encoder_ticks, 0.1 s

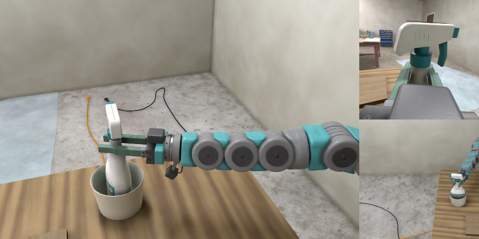R joints -2 4 3 21 17 -3 -22, 782 -18 1022, 100 -2 2, -2 -100 -1, 31. Torso joints 204. Camera 570 597 1483, 6 -84 -53, -100 -7 0
2021,2090,2082,2292,2236,2015,1803,31,204

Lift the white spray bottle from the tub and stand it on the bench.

2007,2086,2101,2299,2215,2008,1793,0,203
